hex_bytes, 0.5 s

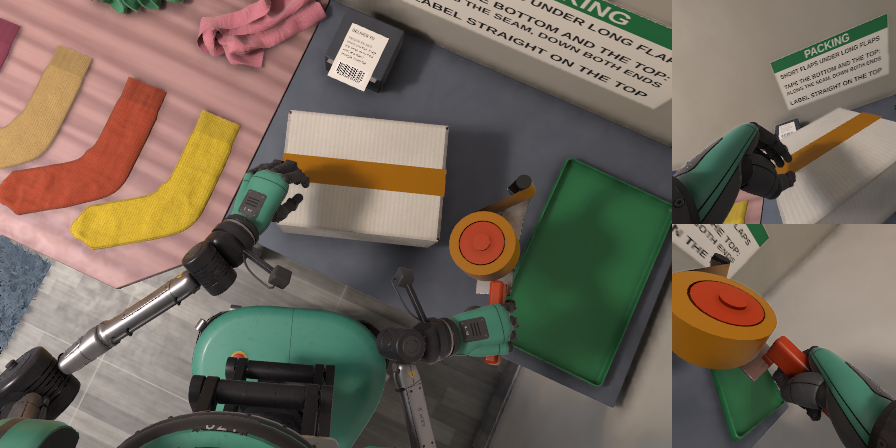R 272 1051 -38, 51 86 -5, 84 -48 25, 0, tips 37 72 99, 16 37 86, 5 30 77, -8 25 74, -19 26 79. L -70 1016 179, 41 88 25, -25 37 -90, 12, tips 15 -33 125, 21 -60 125, 4 -60 125, -13 -61 122, -27 -63 109. Base. Camera 1199, -1 99 12, 100 1 0

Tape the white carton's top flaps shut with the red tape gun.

63F353A83B36994AA3FFF80080080080080080080080080080080080080080080050A7187A9697AC8563E07800800800800800800800800800800800800800800800800800800
